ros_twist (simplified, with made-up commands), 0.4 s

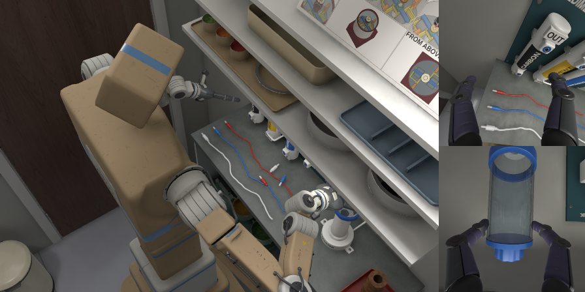R 495 -356 316, 89 -3 -46, 4 100 0, 72, tips 0 -48 146, 0 41 146. L 461 298 187, 79 -7 -61, 20 -91 36, 126, tips 0 75 146, 0 -74 147. Base. Camera -215 -782 1556, 31 52 -80, 83 -56 -4

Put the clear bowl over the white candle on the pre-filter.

right_twist: {linear: {x: -0.008, y: 0.009, z: -0.074}, angular: {x: -0.02, y: -0.07, z: 0.00}}
right_gripper: {position: 0.057}
right_thumb: {thumb_x: 0.000, thumb_y: 0.000, thumb_z: 0.000}
right_index: {index_x: 0.000, index_y: 0.000, index_z: 0.000}
left_twist: {linear: {x: 0.000, y: 0.000, z: 0.000}, angular: {x: 0.00, y: 0.00, z: 0.00}}
left_gripper: {position: 0.126}
left_thumb: {thumb_x: 0.000, thumb_y: 0.000, thumb_z: 0.000}
left_index: {index_x: 0.000, index_y: 0.000, index_z: 0.000}
cmd_vel: {linear: {x: 0.000, y: 0.000}, angular: {z: 0.000}}
